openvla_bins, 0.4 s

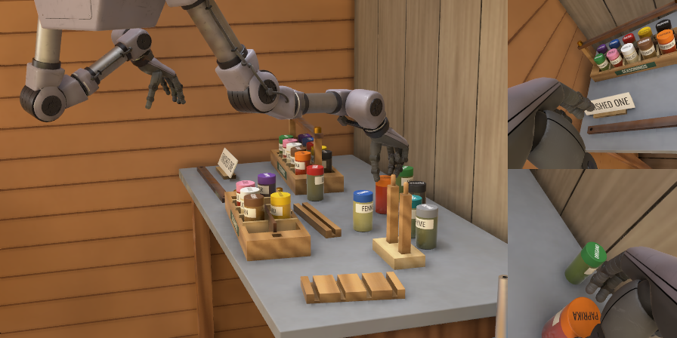R 342 13 1923, 3 97 24, 72 -18 67, 53, tips 15 13 124, 24 81 126, 5 80 126, -11 40 66, -27 38 60. L -260 -195 2157, 3 97 24, -72 19 -67, 96, tips 15 12 123, 26 -105 124, 5 -106 125, -16 -106 122, -40 -102 103. Base. Camera 588, -3 -97 -24

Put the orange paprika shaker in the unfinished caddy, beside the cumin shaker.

128 143 132 128 127 128 102 128 132 128 127 123 128 128 122 128 128 128 128 128 128 128 128 128 128 128 128 128 255 128 128 128 128 128 128 128 128 128 128 128 128 128 128 128 128 128 128
